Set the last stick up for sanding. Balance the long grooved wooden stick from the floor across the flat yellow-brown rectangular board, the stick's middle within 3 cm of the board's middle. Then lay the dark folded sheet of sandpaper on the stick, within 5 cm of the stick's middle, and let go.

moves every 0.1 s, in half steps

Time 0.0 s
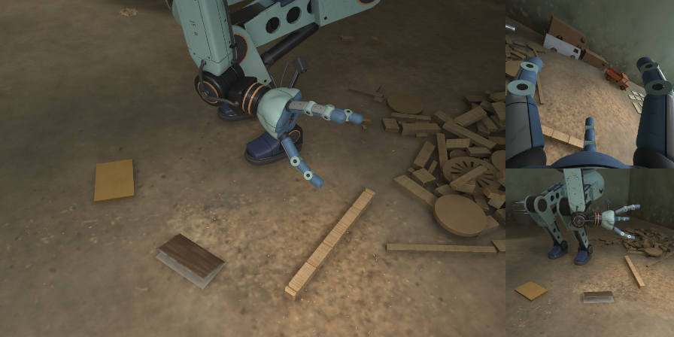C544 R541611389583506445445496417142t500418647i571541647m429541647e478521425

hold
R500506500
R500520500e498522500
R500536500e494536496
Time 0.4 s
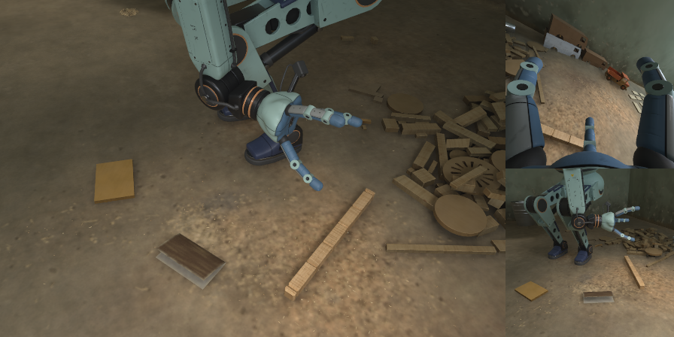C544 R541615389583506445445496416142t500418647i571541647m429541647e478523426

R498542500e491542493
R498536500e491536493
R500522500e496524494
R502508500
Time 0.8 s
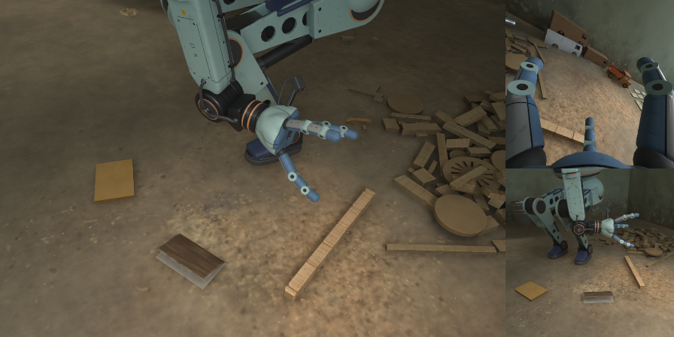C544 R541621389583506445445496417142t500418647i571541647m429541647e477531425

hold
hold
hold
R481510493503504508500
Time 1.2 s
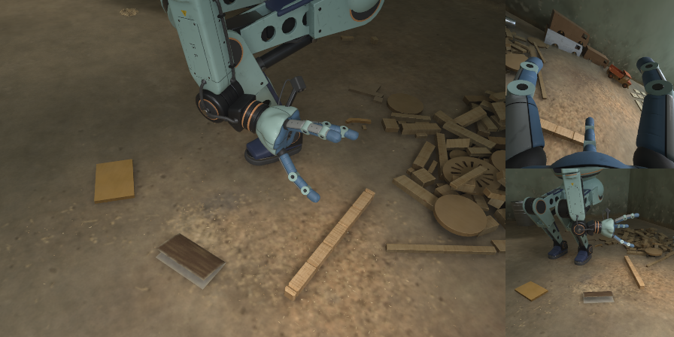C544 R541621389583507445445496417142t500418647i571541647m429541647e477531425

R459520485503510518500
R438526477506514528500
R427532470507516536500
R421536468507516540500
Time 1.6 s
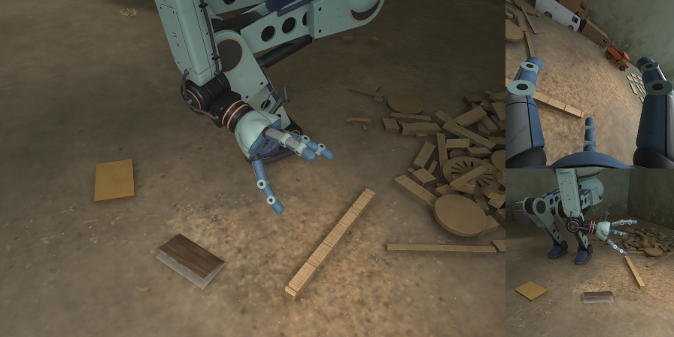C544 R527628383573526437438486423142t500418647i571541647m429541647e471526424

R419538466507516542500
R417538467508514544500
R417538467508512546500
R417538467508510548500
